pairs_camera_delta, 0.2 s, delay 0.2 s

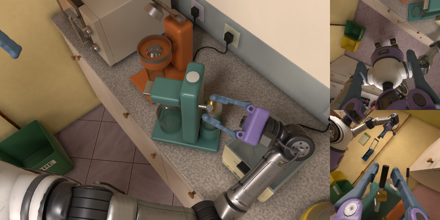R 111 -3 636, -93 -37 -3, 37 -93 -2, 32. L -359 -124 558, 9 49 87, 99 6 -13, 100. Camera 945, -9 -49 -87

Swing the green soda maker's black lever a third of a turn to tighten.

R: position x=+0 y=-1 z=+1 rotation rx=+0.0 ry=+0.1 rz=+0.0 grip=-32 | L: position x=+0 y=+0 z=+0
